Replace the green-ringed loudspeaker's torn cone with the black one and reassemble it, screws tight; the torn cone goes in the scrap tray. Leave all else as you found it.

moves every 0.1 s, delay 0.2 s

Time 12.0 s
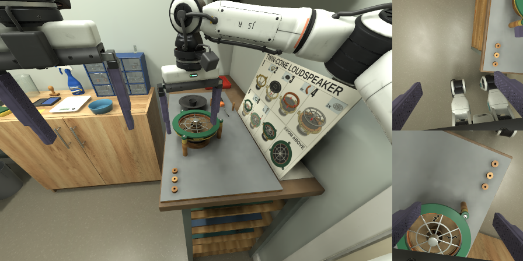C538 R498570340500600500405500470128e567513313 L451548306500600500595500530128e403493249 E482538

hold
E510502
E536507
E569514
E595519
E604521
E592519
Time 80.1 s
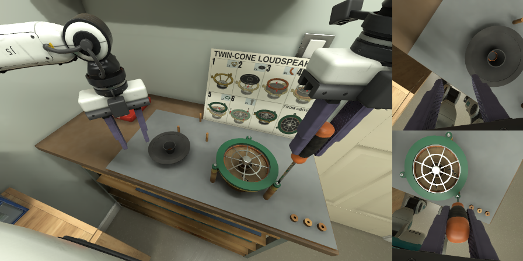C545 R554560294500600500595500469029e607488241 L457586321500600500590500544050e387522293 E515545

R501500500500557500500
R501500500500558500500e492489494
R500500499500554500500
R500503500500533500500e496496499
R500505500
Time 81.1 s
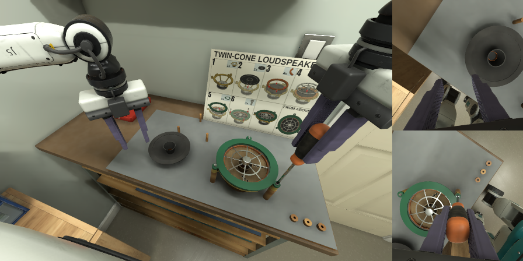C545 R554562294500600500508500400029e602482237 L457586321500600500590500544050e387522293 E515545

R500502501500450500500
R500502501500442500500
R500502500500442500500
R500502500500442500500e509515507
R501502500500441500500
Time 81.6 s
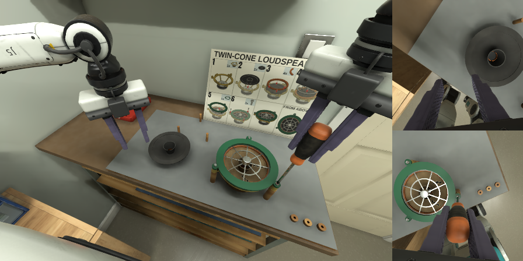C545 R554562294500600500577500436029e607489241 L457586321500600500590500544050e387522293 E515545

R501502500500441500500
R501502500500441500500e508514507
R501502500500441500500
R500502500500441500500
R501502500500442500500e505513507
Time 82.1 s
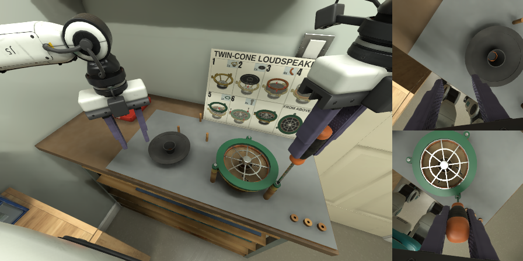C545 R553562294500600500592500539029e611496245 L457586321500600500590500544050e387522293 E515545

R501502500500442500500
R501502500500441500500
R501502500500441500500e504513506
R501502500500442500500
R501502500500441500500
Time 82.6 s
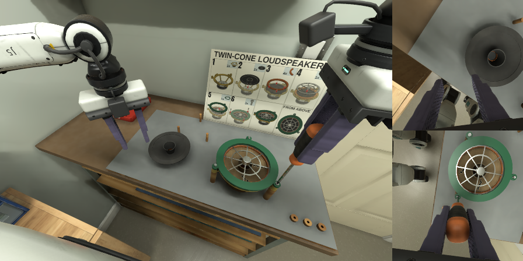C545 R553562293500600500508500600029e613503249 L457586321500600500590500544050e387522293 E515545

R501502500500441500500e503512505
R501502501500441500500
R501502501500441500500
R501502501500442500500e503512504
R501502501500442500500
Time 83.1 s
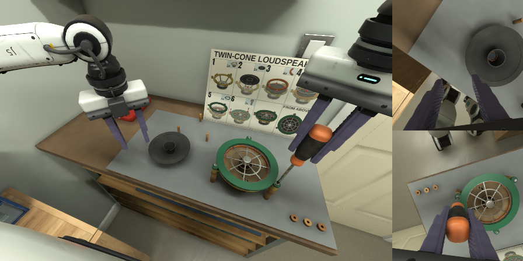C545 R554562293500600500415500553029e614510252 L457586321500600500590500544050e387522293 E515545

R501501500500445500500
R501499500500465500500
R501496500500491500500
R500495500500522500500e499491496
R499496500501546500500e499486493
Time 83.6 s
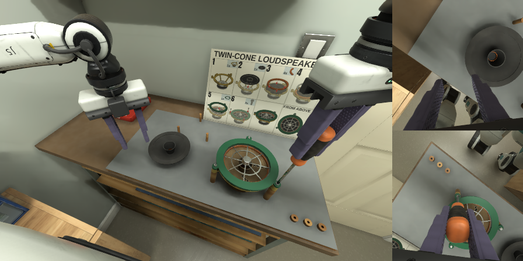C545 R554561293500600500401500484029e615514254 L457586321500600500590500544050e387522293 E515545

R499498500500556500500e499486493
R500499500500557500500
R500500500500557500500
R499500500500557500500
R499500501500558500500e498487493
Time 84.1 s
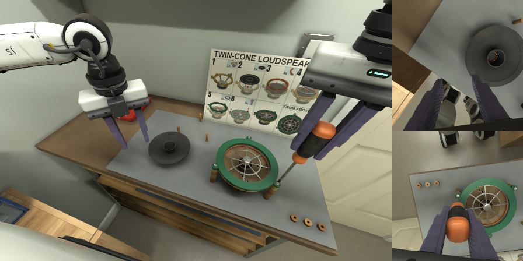C545 R554560293500600500432500574029e614507251 L457586321500600500590500544050e387522293 E515545

R500500501500558500500
R500500500501557500500
R500500500501557500500e497488493
R500500500500557500500
R500500501500557500500e496486493
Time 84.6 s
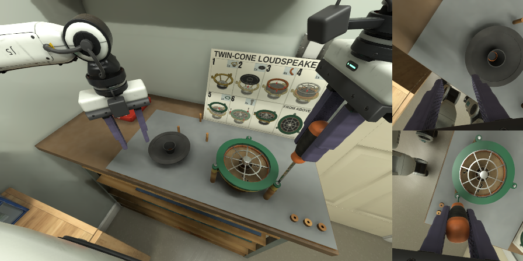C545 R554560293500600500534500594029e612501247 L457586321500600500590500544050e387522293 E515545

R500500501500558500500
R500500500501558500500
R500500500501557500500e494486491
R500500500500557500500
R500499500500557500500
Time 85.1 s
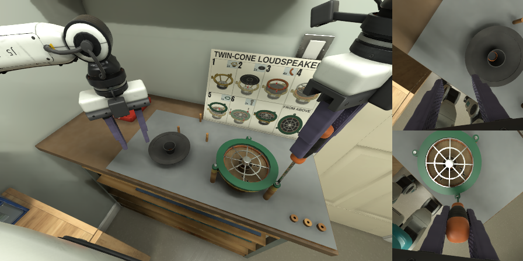C545 R554561294500600500599500513029e610493244 L457586321500600500590500544050e387522293 E515545

R501500500500557500500e491485491
R501500500500558500500
R500500500500558500500
R500500500500557500500e488484491
R501500500500553500500e493490495
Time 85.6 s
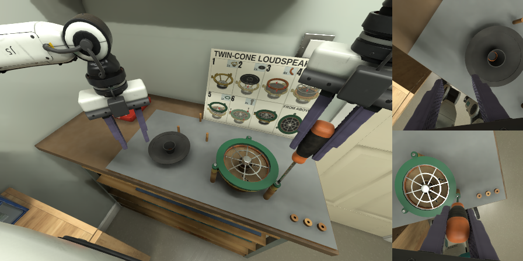C545 R554560294500600500557500418029e605485239 L457586321500600500590500544050e387522293 E515545

R501502500500533500500
R500506500500512500500
hold
R500502500
hold
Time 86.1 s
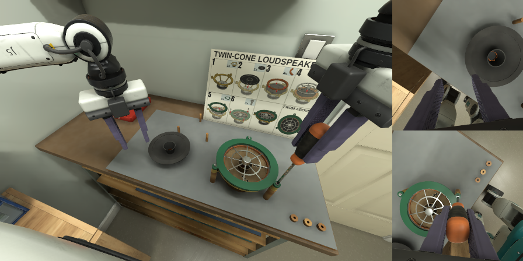C545 R554562294500600500508500400029e603483238 L457586321500600500590500544050e387522293 E515545

hold
R500502500500475500500
R500502501500451500500
R500502501500442500500
R500502500500441500500
R500502500500441500500
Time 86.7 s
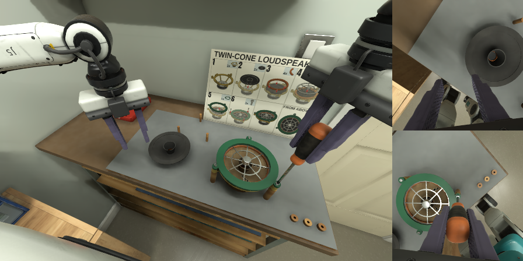C545 R554562294500600500552500415029e607488241 L457586321500600500590500544050e387522293 E515545

R501502500500442500500
R501502500500442500500e507514507
R501502500500441500500
R500502500500441500500
R501502500500441500500e505513506
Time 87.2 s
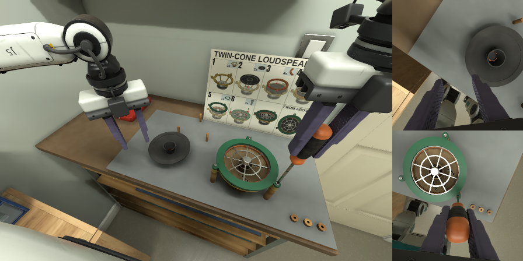C545 R554562294500600500600500507029e611496245 L457586321500600500590500544050e387522293 E515545

R501502500500441500500
R501502500500442500500
R501502500500442500500
R501502500500441500500e503512505
R501502500500441500500
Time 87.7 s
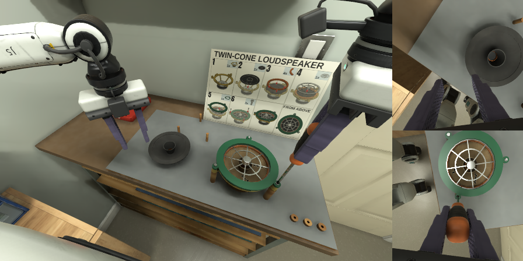C545 R553561293500600500540500592029e613504249 L457586321500600500590500544050e387522293 E515545

R501502500500442500500
R501502500500442500500e503512505
R501502500500441500500
R501502501500441500500
R501502501500441500500e502511505
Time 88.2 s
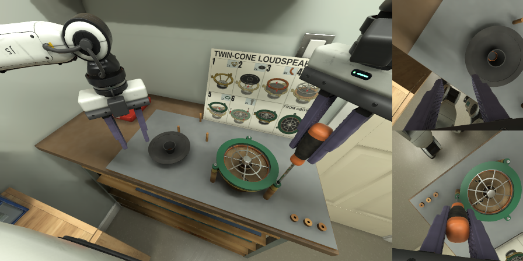C545 R554561293500600500437500578029e614510252 L457586321500600500590500544050e387522293 E515545

R501502501500441500500
R501501500501445500500e502502499
R501499501500466500500
R501496501500492500500e499493497
R500495500501522500500e499490495
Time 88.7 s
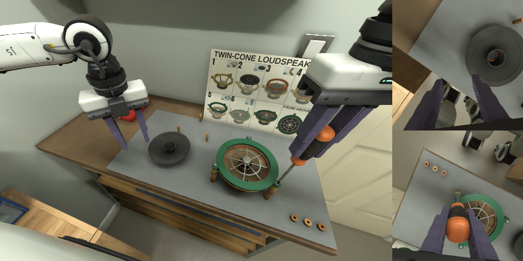C545 R554561293500600500401500486029e615513253 L457586321500600500590500544050e387522293 E515545

R499496499501545500500e499488494
R500498499500555500500e498488494
R500499501500557500500
R499500500500558500500
R499500500500558501500e498487493
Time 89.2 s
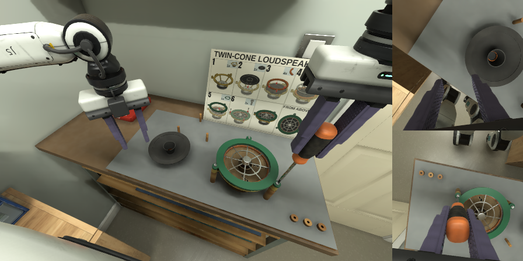C545 R554560293500600500412500548029e614507250 L457586321500600500590500544050e387522293 E515545

R499500500500557501500
R500500500500557500500
R500500501500557500500e496487494
R500500501500557500500
R499499500501558500500
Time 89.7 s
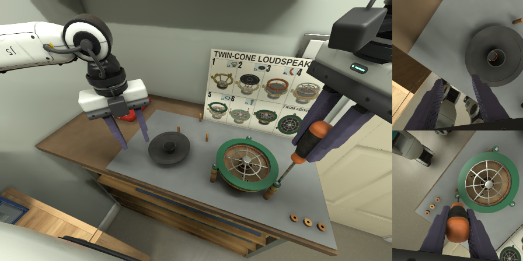C545 R554560293500600500502500600029e612500247 L457586321500600500590500544050e387522293 E515545

R500500500500558500500
R500500501500557500500
R500500501500557500500
R500500500500557500500
R501500500500557500500e492485491
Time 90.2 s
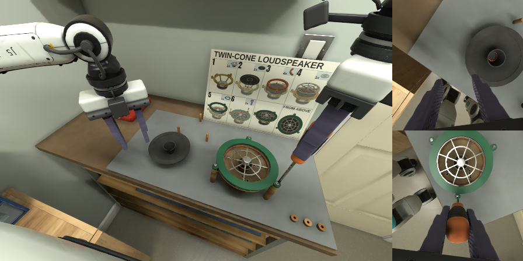C545 R553560294500600500590500544029e610494244 L457586321500600500590500544050e387522293 E515545

R501500500500558500500
R500499500500558500500
R500500500500557499500
R501500500500557499500e487483491
R501500500500557500500
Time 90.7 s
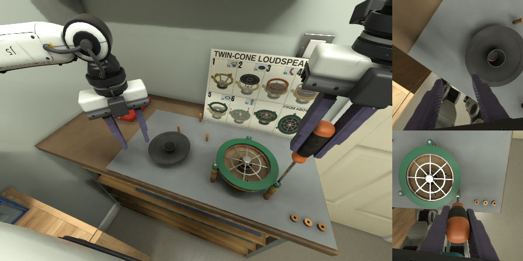C545 R554560294500600500580500440029e606487240 L457586321500600500590500544050e387522293 E515545

R500500500500553500500e494492495
R500503500500533500500e502502502
R500505500500512500500
R500504500
hold
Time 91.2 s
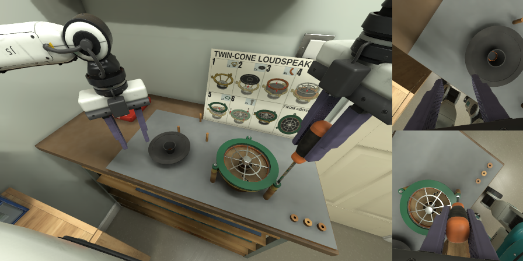C545 R554561294500600500509500400029e603483238 L457586321500600500590500544050e387522293 E515545

hold
hold
R501502500500475500500
R500502500500451500500
R500502501500443500500
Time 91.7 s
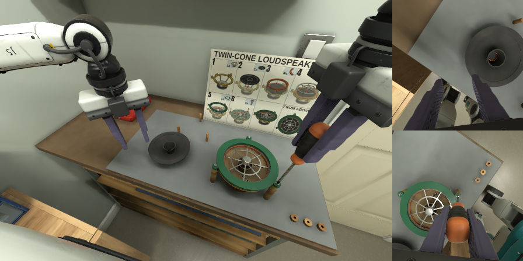C545 R554561294500600500513500401029e604485239 L457586321500600500590500544050e387522293 E515545

R500502501500442500500
R501502500500441500500
R501502500500441500500
R501502500500441500500e507514507
R500502500500441500500
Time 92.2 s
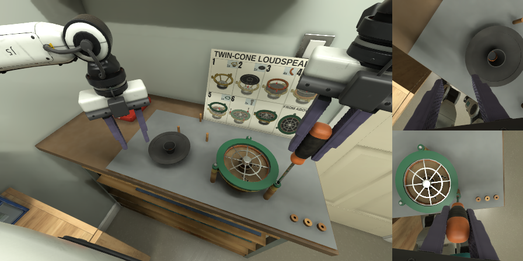C545 R554561294500600500593500464029e610494244 L457586321500600500590500544050e387522293 E515545

R500502500500441500500
R501502500500442500500e505513506
R501502500500442500500
R501502500500441500500
R501502500500441500500e504513506
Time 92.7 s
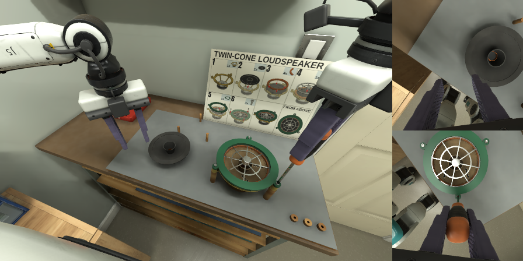C545 R553561294500600500575500566029e613501247 L457586321500600500590500544050e387522293 E515545

R501502500500442500500
R501502500500442500500
R501502500500441500500e502512506
R501502501500441500500
R501502501500441500500
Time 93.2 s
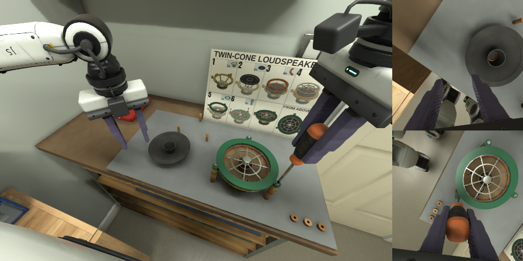C545 R554561293500600500476500597029e614507251 L457586321500600500590500544050e387522293 E515545

R501502501500441500500e502511505
R501502501500441500500
R501502501501442500500e502510503
R501501501501446500500e501501499
R501499501500465500500
